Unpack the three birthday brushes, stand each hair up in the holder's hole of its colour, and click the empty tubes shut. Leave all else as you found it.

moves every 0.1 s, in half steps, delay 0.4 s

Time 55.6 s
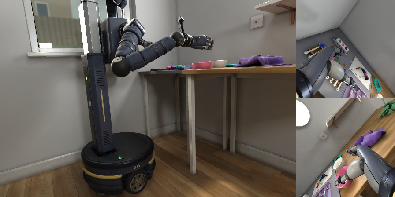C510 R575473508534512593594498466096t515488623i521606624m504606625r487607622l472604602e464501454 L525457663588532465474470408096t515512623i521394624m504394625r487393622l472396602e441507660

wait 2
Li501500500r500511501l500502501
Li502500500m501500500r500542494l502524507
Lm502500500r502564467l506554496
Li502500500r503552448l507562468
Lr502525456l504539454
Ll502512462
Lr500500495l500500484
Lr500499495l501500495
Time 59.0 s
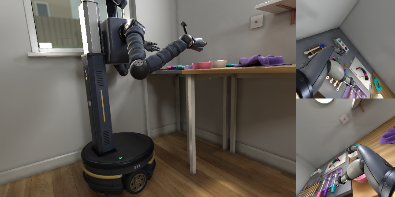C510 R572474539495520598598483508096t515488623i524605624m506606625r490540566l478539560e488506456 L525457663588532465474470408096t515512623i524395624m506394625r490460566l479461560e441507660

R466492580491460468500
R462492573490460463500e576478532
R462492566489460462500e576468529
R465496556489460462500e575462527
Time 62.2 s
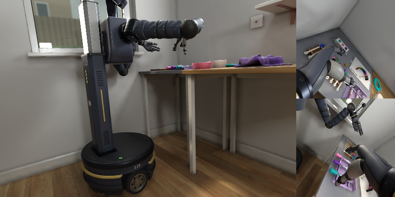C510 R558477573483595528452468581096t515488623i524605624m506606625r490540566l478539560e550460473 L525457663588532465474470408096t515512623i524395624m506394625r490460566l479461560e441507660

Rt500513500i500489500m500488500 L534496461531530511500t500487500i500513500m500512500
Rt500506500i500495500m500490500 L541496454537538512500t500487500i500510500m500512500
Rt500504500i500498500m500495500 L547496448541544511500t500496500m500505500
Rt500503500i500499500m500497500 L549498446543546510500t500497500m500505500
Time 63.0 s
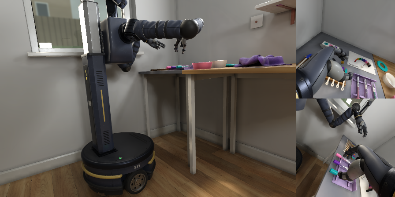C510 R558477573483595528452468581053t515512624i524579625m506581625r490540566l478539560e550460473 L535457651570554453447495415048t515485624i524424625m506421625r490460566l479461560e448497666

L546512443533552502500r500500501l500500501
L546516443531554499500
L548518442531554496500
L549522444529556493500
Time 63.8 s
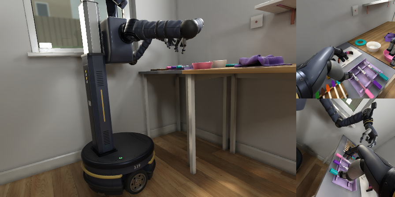C510 R558477573483595528452468581048t515515624i524578625m506578625r490540566l479539560e550460473 L556462626526587458404522485042t515482624i524425625m506425625r490460566l478461560e466482664

R499524510 L541538446519554485500
R500536514 L536544450517548486500
R499544520 L530548454513544487500
R499550524 L522552457511538488500e522494469
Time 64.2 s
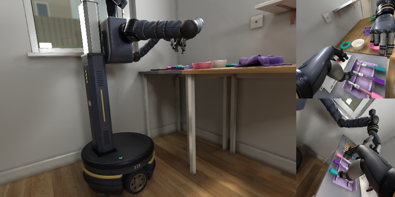C510 R558477573484595528452468581048t515515624i524578625m506578625r490540566l479539560e550460473 L564468615516592465407526525042t515482624i524425625m506425625r490460566l478461560e474475660

R499552524e504514514 L518556462508532487500e513490484
R500546522 L512556471507526488500e507490493
R499536517 L506554477504518492500e503494498
R500528512 L502546482504512495500e503494501
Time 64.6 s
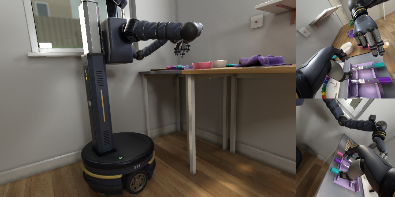C510 R558484577483595528452468581048t515515624i524578625m506578625r490540566l479539560e550463475 L573478603513595472429528564042t515482624i524425625m506425625r490460566l478461560e483474649

R501518509 L503536486502510496500e502496499
L501524490501508497500e502496499
R498502501 L500516493501504497500
L501508497
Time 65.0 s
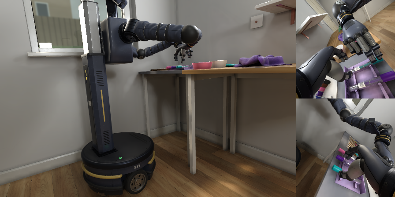C510 R558494581483595528452468581048t515515624i524578625m506578625r490540566l479539560e551466478 L576490596514596475445529579042t515482624i524425625m506425625r490460566l478461560e485472647

hold
hold
hold
R500500500 L498500501
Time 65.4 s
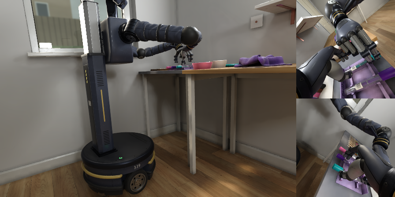C510 R558497582483595528452468581048t515515624i524578625m506578625r490540566l479539560e551467478 L577496594515596475451529582042t515482624i524425625m506425625r490460566l478461560e485471647

Re500496500 Le500494500
Re497488499 L500502500e499488498
Re497482499 L500502500e498486497
R500502500e497480499 Le497486495
Re497478499 Le497482495
Re496474501 Le496480493
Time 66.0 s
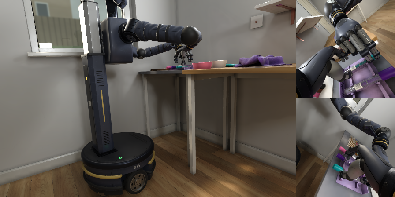C510 R558497582483595528452468581048t515515624i524578625m506578625r490540566l479539560e551467478 L577496593515596475451529582042t515482624i524425625m506425625r490460566l478461560e485471647

Re496474501 Le497480492
Re497476499 Le497480492
Re498478501 L500500500e498482494
Re498482501 L500498500e499484496
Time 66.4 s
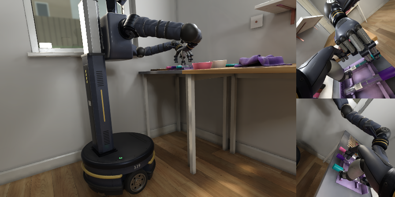C510 R558497582483595528452468581048t515515624i524578625m506578625r490540566l479539560e551462478 L577496593516596475451529582042t515482624i524425625m506425625r490460566l478461560e484467646

R500498500 Le501488497
hold
L500498500500502500500
hold
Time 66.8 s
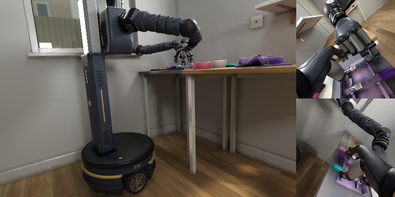C510 R558497582483595528452468581048t515515624i524578625m506578625r490540566l479539560e550457479 L577496593515596475451529582042t515482624i524425625m506425625r490460566l478461560e484463644

hold
hold
R497506499t500506500i500495500m500495500 L496508498t500494500i500505500m500505500
R495516496 L495518496e495504503
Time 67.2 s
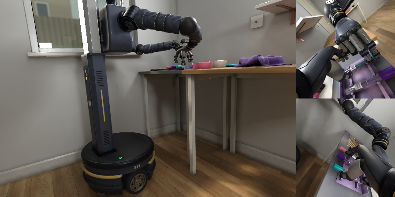C510 R558497582483595528452468581048t515515624i524578625m506578625r490540566l479539560e550456479 L577497593515596475451529582042t515482624i524425625m506425625r490460566l478461560e483462644

R497524495m500495500 L496526493i500505500m500505500e496500505
R497528495t500504500i500495500m500495500 L497526495500498500500t500495500i500505500m500505500e499496506
R498524497t500504500m500495500 L498524497t500496500i500505500m500505500e498498504
R499518498t500504500i500496500m500495500 L498518501t500496500i500505500m500505500e499498503
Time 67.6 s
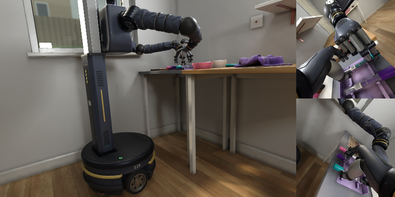C510 R558498582483595528452468581043t515518624i524576625m506576625r490540566l479539560e550456479 L576498593515596475451529582037t515480624i524427625m506427625r490460566l478461560e483462644

R500510500t500504500i500495500m500495500 Lt500496500i500505500m500505500e501498502
Rt500504500m500495500 L501502502t500495500i500505500m500505500
Rt500504500i500495500m500495500 L500500500t500495500i500505500m500505500
Rt500505500i500495500m500495500 Lt500495500i500505500m500505500
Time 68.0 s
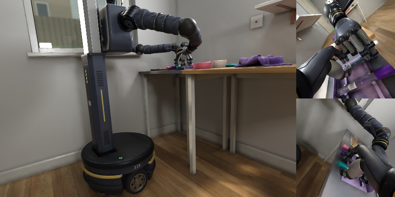C510 R557503581483595528452468581032t515523624i524570625m506570625r490540566l479539560e549457478 L576503592515596475451529582025t515474624i524434625m506434625r490460566l478461560e483462645

Rt500505500i500495500m500495500 Lt500495500i500505500m500505500
Rt500505500i500495500m500495500 Lt499500500i500505500m500501500
Rt499500500i500495500m500499500 Lt500493498i499503499m500504498l501500499
Rt500502499i500499500m500498499 Lt502479492i498509496m500510495r500500497l501500498
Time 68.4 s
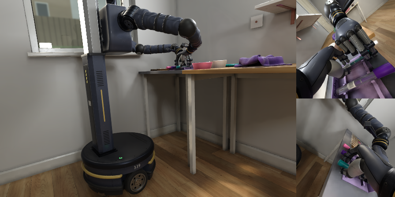C510 R557504581483595528452468581023t515527625i524566625m506565625r490540566l479539560e549458478 L576504592515596475451529582015t515469625i524439625m506439625r490460566l478461560e483461645

Rt501517495i499494498m500492496r500500498l500500499 Lt504466484i497515493m499516492l501500497
Rt503531488i498488495m500486493r500500497l500500497 Lt505463482i497518492m499517491r500500497
Rt505539482i497483493m499482491 Lm499517490r500500497l501500497
R498500501t505537482r500500497l501500497 Lm498517491r500500497
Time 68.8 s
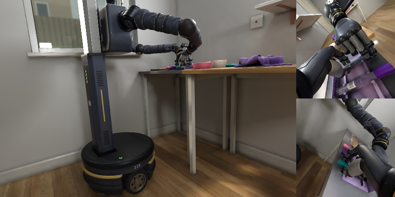C510 R557504581483595528452468581017t515529625i524560626m506561626r490540566l479539560e549458478 L576504592515596475451529582011t515468625i524442626m506442625r490460566l479461560e483461645

R493500497i497482492m498482491r500500497l501501497 Lr500500497l500500498e502492503
R487500492 Lr500500497l500500498
R478498488r500500497l500500498 L501502502e502492503
R470500484500498500500r500501497l500500498 L504502502r500499497l500499498e506488501
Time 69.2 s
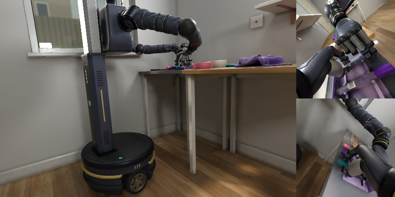C510 R557504581483595528452468581013t515532624i524560625m507560625r490540564l479539557e549458478 L576503592516596475451529582006t516465624i525443625m509443625r490460563l479461557e483461645

R467500483 Le506488501
R468500485 L507506507
R487500492t507537482r500501498l500501498 L504506502t503468483i495517492r500499498l500499498
hold
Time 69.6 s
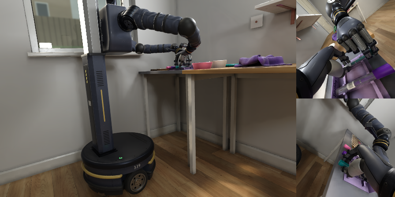C510 R555504580485595528452468582013t513531624i524559625m505559625r490540560l479540554e548457476 L575503592515596474451530582006t518464624i525444625m508444624r490460559l479460554e483460646

hold
Rr499501499l500501499 Lm497517491r499498499
hold
hold
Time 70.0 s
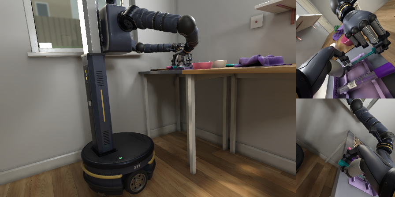C510 R550504577484595528451468581013t515532624i525559625m505559625r490541558l479540552e546456473 L576503592515596475451530582005t517463623i525444625m508443625r490459557l478459552e484458646

Rr500501499
R500500500t505532486i496484494m500486493 Lt502480492i497511496m504511495
R497500499t504527490i496487495m500488495r500501499 Lt500496499i500502499m501502499
R496500498t504522492i497489496m500491496 Lt500501500i500499500m500499500
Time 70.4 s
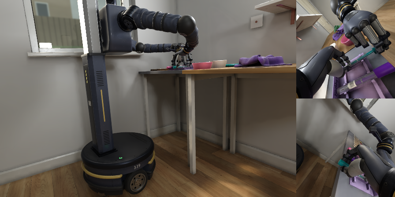C510 R550504577484595528451468581013t515532624i525560625m505559625r490542556l478542551e546456473 L576503592515595475451530582004t516463623i524443625m501443625r490457556l478459551e484458646

R495500496t503519494i498490497m500492497 Lt500501500i501499500m499498500
R494500494t503518495i499491497m500493497 L497506499i500499500m499499500
R492500496t502516495 L492504496
R492500496t501515495i499491497m499494497 L488504493t500500499r500500501
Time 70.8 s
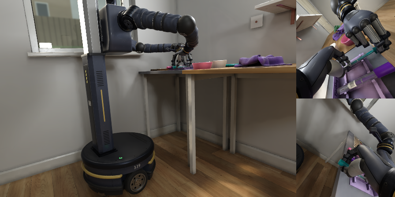C510 R550504577484595528451468581013t515532624i523560625m506559625r490543556l478542551e546456473 L576503592515595475451530582006t516464624i524442625m502443625r490457556l478459551e484458646

R493500497i499492497 L487504492
R496500498t501514496m500494498 L488504493
R497500499 L492502496t499500501i499501500m504499500r500503510l501502509
Rt502513496m500495498 Lt500496500i499503499m505501499r500503508l501502507
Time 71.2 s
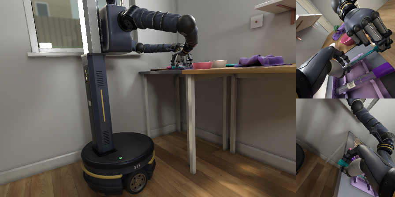C510 R549504576484595528451468581014t516531625i524561626m506559625r490543556l478542551e546455471 L575503592515596475451529582010t516465624i524440625m501441625r490457556l478459551e483459646

Lt500491498i499505498m504503498r500501503l501501503
Ri498493498 Lt501491497i499505498m502504498r500500497l501500498
R496500498 Lt501495498i499503499m500502499r500500498l500500499
R491500494 Lt500501500i500500501m499500500r500500502l500500501
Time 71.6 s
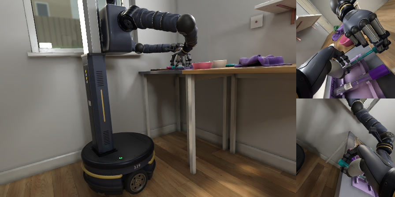C510 R548504576484595528451468581014t516531624i524561625m507560626r490543556l478542551e545455471 L573503591515596475451529582011t515466624i524440625m503440625r490459561l479460555e482459648

R485500488t501513497 Lt500502500i500498500m499498500r500500502
R477494479 Lt500504501i500497500m499497501r500500502
R475484469 L500502500t500504501i500496500m499496501l500500501
R479472461 Lt500507500i500492500m500493500
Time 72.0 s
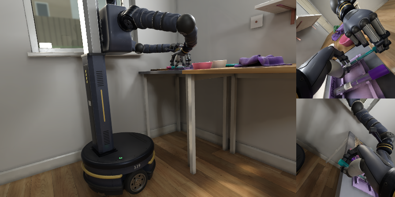C510 R547504575484595528451468581014t516531624i523561625m506560626r490543556l478542551e545455470 L573503591515596475451529582009t515465623i523441625m506441624r490460562l479461556e482459648

R488466456 L500498500t500507500i500493500m501493500r500500501l500500502
R498464449 L499492498r500500502
R508468442 L496484498m501497501e501486509
R516472437 L493476497499500503500
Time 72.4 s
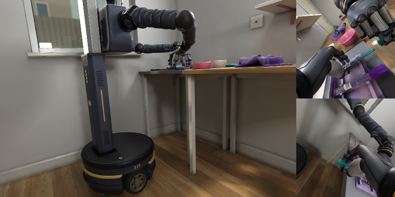C510 R543503571484595528451468581014t516531625i523561625m506560626r490543556l478542551e543452466 L573504591515596475451529582015t515468624i524438625m504438625r490460564l478461557e482459648

R521478434 L488472493500502507500m501499500
R522478435 L478474485501504516500
R518482443 L470478479501504523500
R513486458 L464482474500504529500
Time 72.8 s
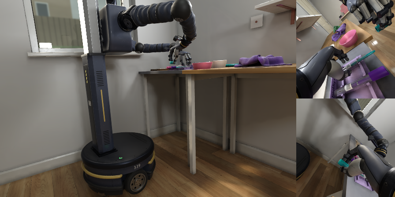C510 R543495558484595528451468581014t516531625i523561625m506560626r490543556l478542551e537442457 L573502590515596475451529582029t515475624i524431625m505431625r490460566l478461559e482458649

R510492475 L460484471500506533500
R505496489 L460486471500506533500
L467488476500506529500
Rt500512496 L476490482500504522500e513482487
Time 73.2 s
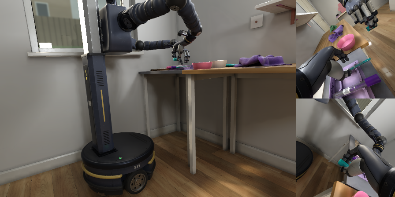C510 R547490547484595528451467581014t516531625i523561625m506560626r490543556l478542551e531432450 L568497588504597475450524583030t515475624i524431625m506430625r490460566l478461559e483453650

L483494489500502514500
hold
hold
L499500498
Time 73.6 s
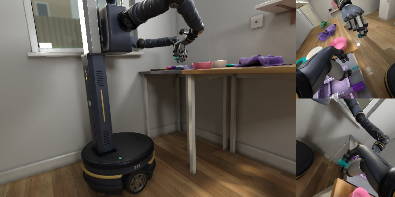C510 R548489543484595528451467581014t516531625i523561625m506560626r490543556l478542551e529430449 L559494581479595475449511585030t515475624i524431625m506430625r490460566l478461559e486450646

hold
hold
Lt500501500i500499500
Lt500507502i499491502m499507496
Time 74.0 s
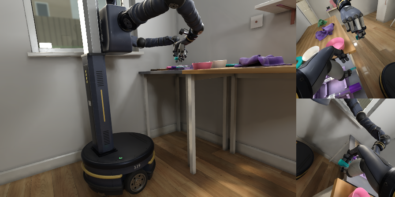C510 R548489543484595528451468581014t515531624i523561625m506560626r490543556l478542551e529430449 L557493581475594476449509586030t515475624i524431625m506430625r490460566l478461559e487448646

Lt500519502i497479502m499518482
Lt500530500i496470499m499526462
Lt500529497i494473496m500519460
Lt500520497i494484496m501507469
Lm501501487
Lm501500495
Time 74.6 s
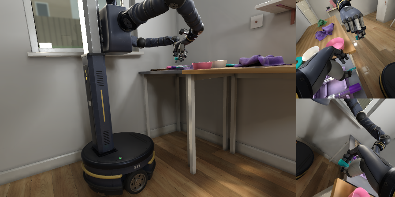C510 R548489543484595528451468581014t515531624i523561625m506560626r490543556l478542551e529430449 L557493580475594476449509586037t515482626i523421627m506439619r490460566l478461559e487448646

Lm500500498
hold
hold
Lm500500499
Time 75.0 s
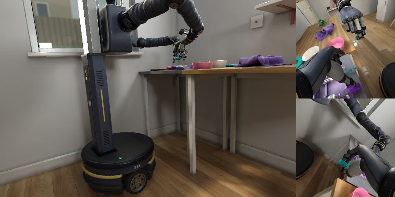C510 R548489543484595528451468581014t515531624i523561625m506560626r490543556l478542551e529430449 L557493580475594476449509586071t515512623i516395624m506457577r490460566l478461559e487448646

Lt500498501i500505502
L496502498t500490502i500517502
L491508494t500488501i500517501
L486516490498498501500t500487501i500512500
L482520488498496501500i500510500
L486524493i499513500
L492526496t500497498i500512500
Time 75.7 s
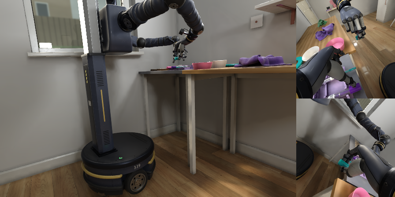C510 R548489543484595528451468581014t515531624i523561625m506560626r490543556l478542551e529430449 L557493580475594476449509586069t515511623i515397624m506457574r490460566l478461559e487448646

L498528497t500493499i500512500
L499526498t500490500i500510500
L500520500t500489500i500505500
L500514500t500489500i500504500
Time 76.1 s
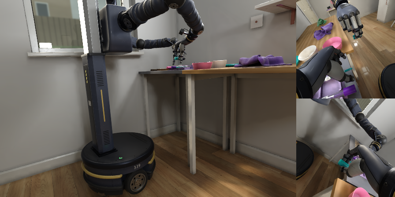C510 R548489543484595528451468581014t515531624i523561625m506560626r490543556l478542551e529430449 L554497578475593475448509585045t515496626i515416626m506457574r490460566l478461559e485451648

L500508500t500489500
Lt500489500
Lt500498500i500505499
Lt500499500i500501500
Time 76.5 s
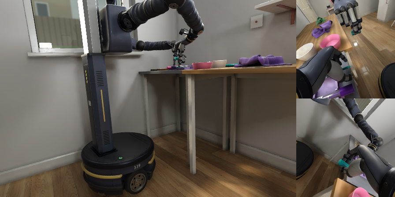C510 R548489543484595528451468581014t515531624i523561625m506560626r490543556l478542551e529430449 L553503577475593474447509585028t515487625i515431626m506457574r490460566l478461559e485454647

Lt500498499i500502499
L498500501t500498500i500501500
L499504503502500499500t500495500i500505500
Lt500496500i500503500
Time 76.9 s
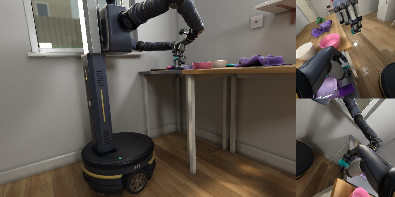C510 R548489543484595528451468581014t515531624i523561625m506560626r490543556l478542551e529430449 L554504577475593475448509585015t515476625i515433626m506457574r490460566l478461559e485455646

Lt500495500i500504500
L500502500500498500500t500495500i500505500
Lt500496500
L498500501t500496500i501505500
Lt500495500i501505500
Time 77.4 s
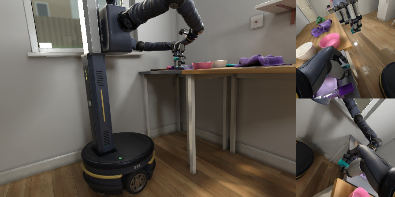C510 R548489543484595528451468581014t515531624i523561625m506560626r490543556l478542551e529430449 L554504578475594475448509585010t515472624i515438625m506457574r490460566l478461559e485455646

L496500498i501505500
L490500492t500495500i501505500
L480500487t500497499i500503499
L472500483t501493498i501507497m500500498r500500498l501500499
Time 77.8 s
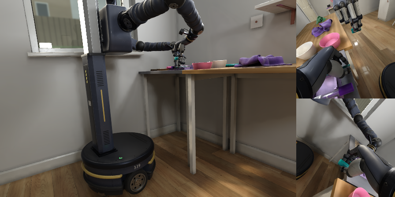C510 R548489543484595528451468581014t515531624i523561625m506560626r490543556l478542551e529430449 L553505578476594475447509584003t515467624i516443626m506457574r490460566l478461559e484455647

L470500484t501489496i502512495m500500497r500500497l501500497e491498515
L477500487t501487495i501509495m500500497e494492513
L486498493t501486495i501507496m500500497r500500497
Lm500500497r500500497l501499498
